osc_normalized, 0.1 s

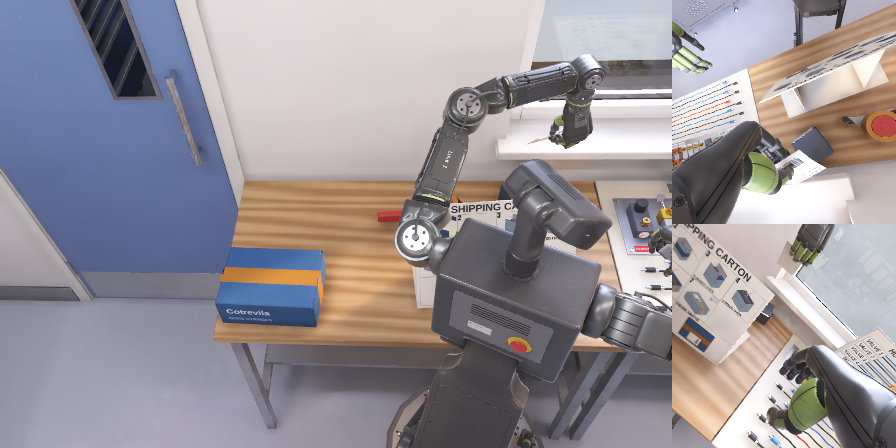R 333 -271 1088, -1 0 -100, 82 57 -1, 50, tips 15 14 124, 21 80 126, 4 79 126, -12 80 122, -28 82 109. L 544 60 1169, 41 43 -81, 55 59 59, 0, tips 15 -40 123, 21 -51 125, 4 -52 124, -12 -49 121, -28 -65 109. Base. Camera -715 -76 2331, 51 34 -79, 48 -88 -7

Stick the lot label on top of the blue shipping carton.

[0.000, 0.000, 0.000, 0.000, 0.000, 0.000, -0.05, 0.000, 0.000, 0.000, 0.000, 0.000, 0.000, 0.000, 0.000, 0.000, 0.000, 0.000, 0.000, 0.000, 0.000, 0.000, 0.000, 0.001, 0.003, 0.000, 0.000, 0.000, 0.99, 0.000, 0.000, 0.000, 0.000, 0.000, 0.000, 0.000, 0.000, 0.000, 0.000, 0.000, 0.000, 0.000, 0.000, 0.000, 0.000, 0.000, 0.000]
